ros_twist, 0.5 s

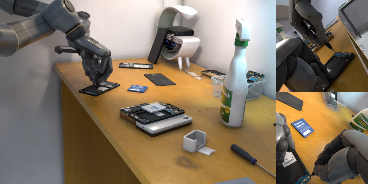R 511 -126 62, 1 0 -100, 80 -59 1, 0, tips 21 40 122, 24 52 124, 6 56 124, -14 43 56. L 547 -53 16, 0 -47 -88, 1 88 -47, 0, tips 23 -44 81, 23 -42 122, 6 -44 75, -13 -40 67. Base. Camera 20 -1060 377, 54 78 -32, 83 -56 4

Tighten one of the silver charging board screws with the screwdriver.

right_twist: {linear: {x: 0.000, y: 0.000, z: 0.020}, angular: {x: 0.00, y: 0.00, z: 0.00}}
right_gripper: {position: 0.000}
right_thumb: {thumb_x: 0.000, thumb_y: 0.000, thumb_z: 0.000}
right_index: {index_x: 0.000, index_y: 0.000, index_z: 0.000}
right_middle: {middle_x: 0.000, middle_y: 0.000, middle_z: 0.000}
right_ring: {ring_x: 0.000, ring_y: 0.000, ring_z: 0.000}
left_twist: {linear: {x: 0.001, y: 0.000, z: 0.002}, angular: {x: 0.00, y: 0.00, z: 0.00}}
left_gripper: {position: 0.000}
left_thumb: {thumb_x: 0.000, thumb_y: 0.000, thumb_z: 0.000}
left_index: {index_x: 0.000, index_y: 0.000, index_z: 0.000}
left_middle: {middle_x: 0.000, middle_y: 0.000, middle_z: 0.000}
left_ring: {ring_x: 0.000, ring_y: 0.000, ring_z: 0.000}
cmd_vel: {linear: {x: 0.000, y: 0.000}, angular: {z: 0.000}}
